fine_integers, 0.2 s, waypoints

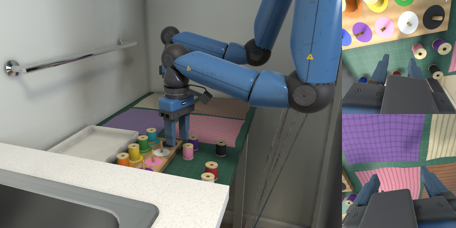R 487 -226 112, 0 0 -100, 0 -100 0, 94. L 372 131 92, 0 0 -100, -46 -89 0, 45. Base. Camera 180 846 437, 26 -90 -35, -96 -27 -3
48696,-22637,11229,-31412,1,14,9400,37247,13086,9170,-30537,7364,4,4492,0,0,0

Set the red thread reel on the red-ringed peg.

48689,-22627,11235,-31417,1,5,9400,33993,14375,9043,-30149,8820,6,4492,-8,-2,0
